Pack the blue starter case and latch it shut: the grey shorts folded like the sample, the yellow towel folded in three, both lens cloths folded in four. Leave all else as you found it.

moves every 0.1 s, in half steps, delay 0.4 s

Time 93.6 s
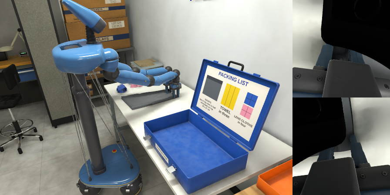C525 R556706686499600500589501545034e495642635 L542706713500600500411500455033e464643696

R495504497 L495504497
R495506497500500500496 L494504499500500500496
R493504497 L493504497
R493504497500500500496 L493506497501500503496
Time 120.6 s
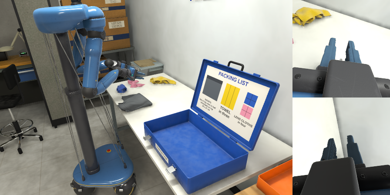C525 R489635648583537542533407517025e403620554 L464633700584537539545491411024e337621690

hold
hold
hold
hold
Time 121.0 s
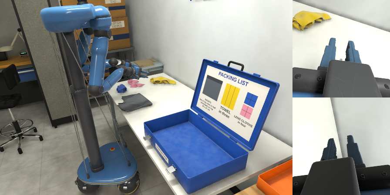C525 R495635652583537542534407517025e409620557 L471633705584537539545491411024e343621694

hold
hold
R502504501499500502500 L502504501501502503500
R501506503497500505500 L503506499502504505503
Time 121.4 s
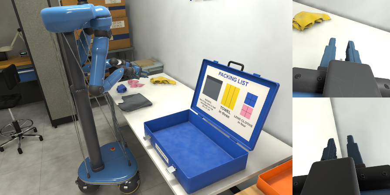C525 R495634652583537542533407516025e409620557 L470632705584537539545491411024e343621694

R500512504496500509500 L503512499506508512500
R502518505494500513503 L504520500507512519504
R503524508492500516500 L509528500507516521500
R504528511491500518505 L509532500508518524500
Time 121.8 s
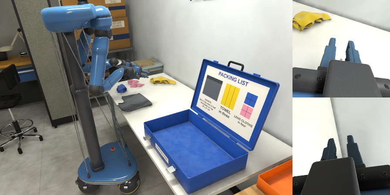C525 R495635652582538542534408517025e409620558 L471633705584538538544492411024e343621693

R504530511491500518500 L509532500509518527500
R502530510491500518500 L507532499509518527504
R500530509490500520500 L504534500510518525500
R500530509490500520503 L504532500510518525500
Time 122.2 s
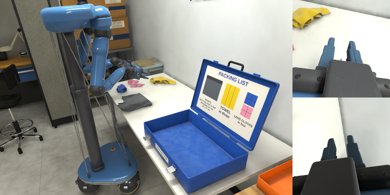C525 R495639653579547540542412521028e410622561 L472637705582546533537501407028e345622691

R501530507490500520500 L506532501509518527500
R501530507490500520500 L504534500509518527503
R501530507491500518500 L504532500510518525500
R501530507490500517503 L504532500510516525500
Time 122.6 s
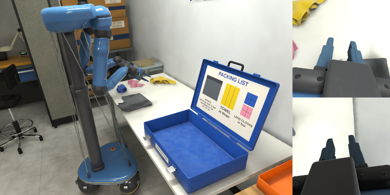C525 R496647656570562536556422527033e413625570 L474645705575561525520515403032e352625687

R499532506489498519500 L502532501509516527500
R498532508490500520500 L502534501509518527503
R498530508491500518500 L502534501509518527500
R499530506491500518503 L500532500509518527500
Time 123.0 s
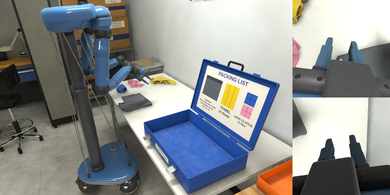C525 R496654658560574531566432533036e416627576 L475653705565574520502525403035e360627687

R497532505490500520500 L500532500510518525500
R497532505490500520500 L500534500510518525503
R497532505490500520500 L499534497506518525500
R496532505490500520503 L497532496500520522500
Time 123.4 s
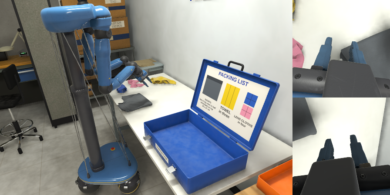C525 R496660659551582526573443537036e419628581 L475660705553583518486530406038e367628687

R496532505490500520500 L499532497497522521500
R496532505490500520500 L500532496494524522503
R496532505490500522500 L497534496492524521500
R494532504490500522504 L497534496492524521500
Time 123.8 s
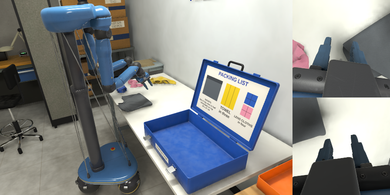C525 R496667660538591519581458541039e424629588 L475667705539591517467531411041e374629688

R496532505490500520500 L497534496492524521500
R496534503490500520500 L498532495492524521503
R495534502490500522500 L497532496492524521500
R494534504490500522503 L497534496492524521500
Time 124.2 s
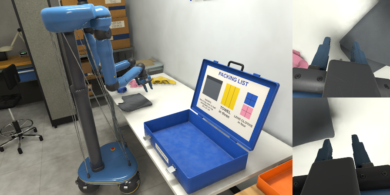C525 R495675661523597512586474544042e429629594 L475675704526596508447521418044e381629689

R494534504490500520500 L495534496492524521500
R496534505490500520500 L495534497494524522504
R494532504490500520500 L496532498492524521500
R495532502489500519500 L497532496492522521500
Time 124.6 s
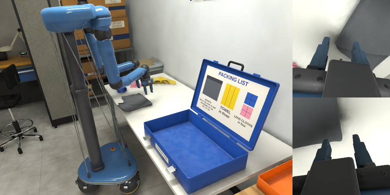C525 R494682662507600504589492545046e435628601 L475682703511599498431506428047e390628690

R495532502491500518500 L495530496493520519500
R495526502492500516503 L495526497495518515500
R496518500495500511500 L496516498497514510500
R497510501497500505500 L498508499497508505500
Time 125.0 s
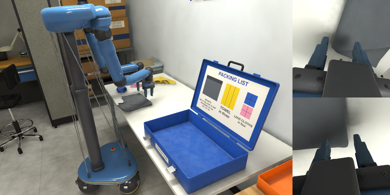C525 R492691663490599495589511545049e444625609 L474691702491599491418488445051e402626693

L498504499
hold
R500498500500500500500
hold
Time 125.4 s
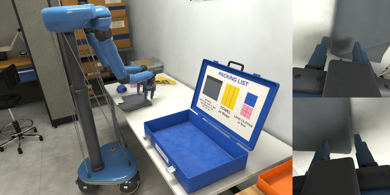C525 R491696663479597490587523544052e448623614 L473696702480597490413477456051e408624694

R500500500
hold
hold
hold
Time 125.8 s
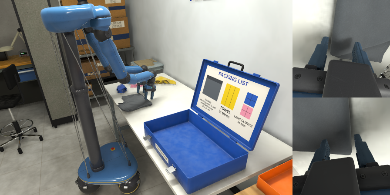C525 R491696663479597489587524544052e449623614 L473697702479597489413477456051e408624694

R500502500 L500502500
R500506500 L500506500
R500514500 L500512500
R500520500 L500520500502502501500
R499524497 L500526500
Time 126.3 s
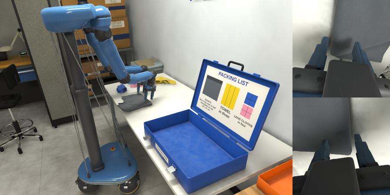C525 R491697663479597489587524544052e449623614 L473697702479597489413477456051e408624694

R499526497 L501526498
R498526499 L501524498
R500522500 L498520499500500500500
R500514500 L498514499
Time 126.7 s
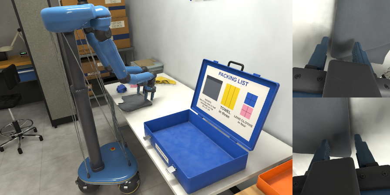C525 R491700663479597489587524544052e449623614 L473700702479597490413476457051e409624694

R500508500 L500510500
hold
hold
hold
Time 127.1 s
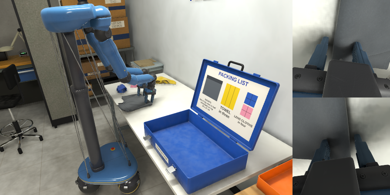C525 R491706663479597489587524544052e450622616 L473705702478597490413476457051e411623694

R498506499499500502495 L500504500499500502497
hold
hold
hold
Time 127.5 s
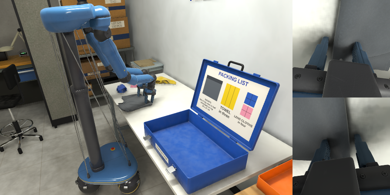C525 R491706663480597490587523544052e450622616 L473706702479597490413477457050e411623694

hold
R500504500
R498504499499500502495 L498504499499500502495
R496504498497500505500 L496504498498500504500
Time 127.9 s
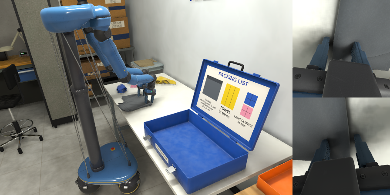C525 R491706663480597490587523544047e450622615 L473706702479597490413477457047e411623694

R495504497497500507495 L495502497497500505495
R493504497497500507500 L493504497497500507500
R491504496497500507495 L493502497496500509494
R489504495496500509500 L491502496495500511500
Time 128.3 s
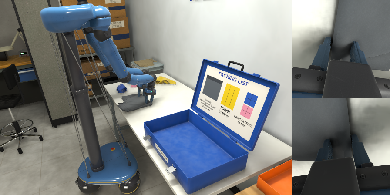C525 R491706663479597489587524544042e451622616 L473706701478597490413476457042e411623694

R491504496495500511495 L491502496495500511495
R490504493494500513500 L488504497495500511500
R490504493494500513494 L490502497495500511495
R488504492494500513500 L488504497494500513500
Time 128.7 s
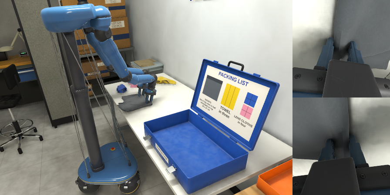C525 R490706663474596487586529543033e453621618 L472706701474596487415471457032e414621695

R489502495495500511495 L491502496495500511494
R489502495 L489502495
R491500496499500502494 L491500496499500502494
R491500496
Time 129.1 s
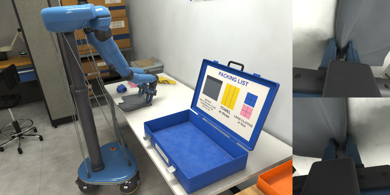C525 R489706662468593484583536542023e456619620 L471706701468593484417464458023e418620696

R493500497 L496498498
L497500501
hold
R500502500500500500496 L500502500502500501496
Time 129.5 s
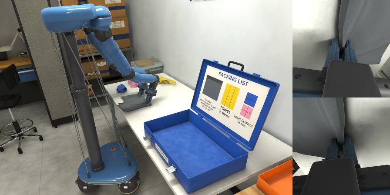C525 R488706662464591482582540541014e457618621 L469706700463591482419459459013e419619696

R500502500500500500504 L500500500
hold
hold
R501504498500500500504 L500502500500500500497
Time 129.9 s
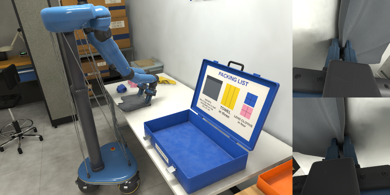C525 R487705661464591482581541541012e457619621 L469706700463591482419459459010e419619696

hold
R500506500501500498504
hold
L499504502501500498497
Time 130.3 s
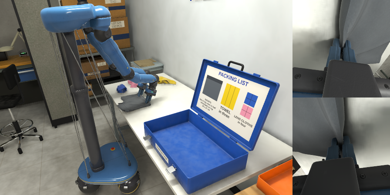C525 R487705661463591482581541541011e457619621 L469705700463591482419459459010e419619696

hold
hold
hold
hold
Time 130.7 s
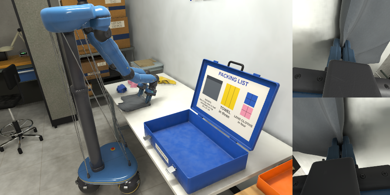C525 R487705661463591482581541541009e457619621 L469705699463591482419459459008e419619696

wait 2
R500502500500500496500 L499500502501502498500
R500496500501500494500 L499494502503502495500
R498484499504500491500 L497486501505500489500
R497472496507502486500 L496474498507500486500
